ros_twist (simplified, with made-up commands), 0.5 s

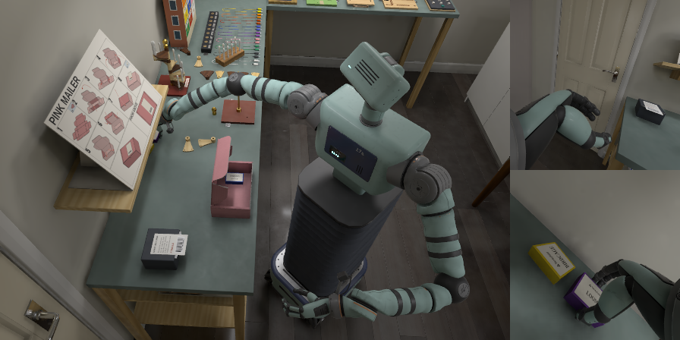R 388 -783 867, 11 -13 -99, 62 -76 17, 46, tips 12 7 104, 18 66 105, 4 67 105. L 504 162 1006, 5 -87 -50, -100 -1 -9, 34, tips 13 -16 105, 17 -63 105, 3 -62 105. Base. Camera 853 348 2042, -44 -45 -78, -73 68 2

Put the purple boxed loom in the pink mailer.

right_twist: {linear: {x: -0.011, y: 0.014, z: 0.045}, angular: {x: 0.00, y: 0.00, z: 0.00}}
right_gripper: {position: 0.031}
right_thumb: {thumb_x: 0.000, thumb_y: 0.000, thumb_z: 0.000}
right_index: {index_x: 0.000, index_y: 0.000, index_z: 0.000}
right_middle: {middle_x: 0.000, middle_y: 0.000, middle_z: 0.000}
left_twist: {linear: {x: 0.001, y: -0.002, z: 0.000}, angular: {x: 0.00, y: 0.00, z: 0.00}}
left_gripper: {position: 0.034}
left_thumb: {thumb_x: 0.000, thumb_y: 0.000, thumb_z: 0.000}
left_index: {index_x: 0.000, index_y: 0.000, index_z: 0.000}
left_middle: {middle_x: 0.000, middle_y: 0.000, middle_z: 0.000}
cmd_vel: {linear: {x: 0.000, y: 0.000}, angular: {z: 0.000}}
